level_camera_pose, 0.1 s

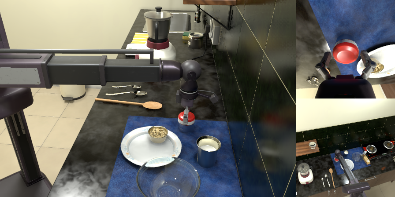R 142 623 862, 0 100 0, -22 1 -98, 70. Camera 1523, 0 53 85, 100 0 0
R536656466500600500478501402070

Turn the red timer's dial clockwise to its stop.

R536657466
